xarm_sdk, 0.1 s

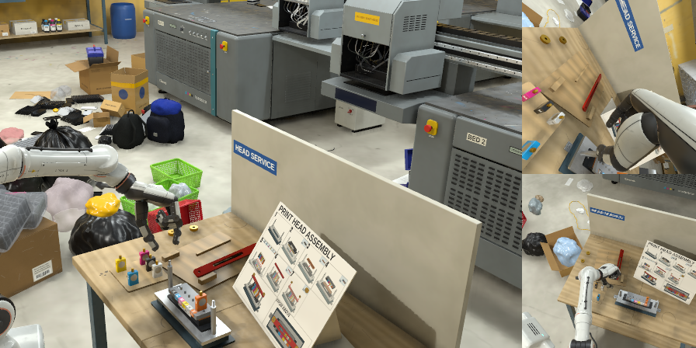R 546 161 165, 11 -44 -89, 97 23 1, 25, tips 21 34 176, 22 99 178, 9 61 105, -14 57 94, -31 55 85. Base. Camera 229 -1426 1055, 33 86 -39, 94 -35 3
arm.set_servo_cartesian([546.4, 161.5, 164.7, 179.4, 26.9, 103.1])
arm.set_gripper_position(155)
arm.move_thumb(21.0, 34.0, 176.2)
arm.move_index(21.5, 99.1, 178.2)
arm.move_middle(8.7, 61.4, 105.0)
arm.move_ring(-13.8, 57.0, 93.8)
arm.move_little(-30.7, 55.1, 84.5)
base.move(0.0, 0.0, 0.0)

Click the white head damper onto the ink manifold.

arm.set_servo_cartesian([537.1, 205.7, 141.9, 180.0, 26.4, 104.4])
arm.set_gripper_position(154)
arm.move_thumb(21.2, 34.1, 176.3)
arm.move_index(21.9, 98.8, 178.1)
arm.move_middle(8.3, 61.6, 104.7)
arm.move_ring(-13.6, 57.0, 93.5)
arm.move_little(-30.1, 55.9, 84.0)
